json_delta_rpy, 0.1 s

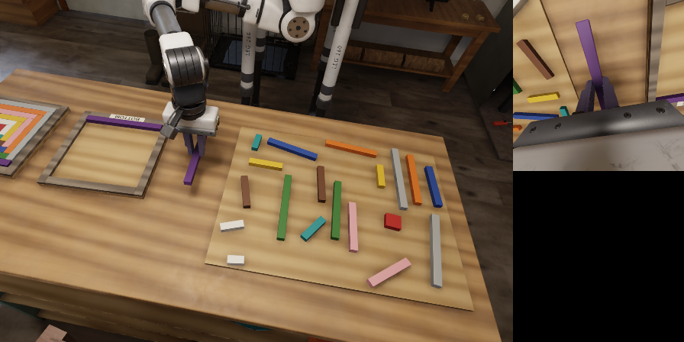R 663 -181 84, 3 1 -100, 5 -100 -1, 16. Base. Camera 1125 13 641, -61 -6 -79, -17 98 6

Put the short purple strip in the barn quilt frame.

{"arm": {"position": {"x": 1.5, "y": -24.9, "z": -1.5}, "rotation": {"roll": -0.1, "pitch": -0.1, "yaw": 0.3}, "grip": 0.08}}
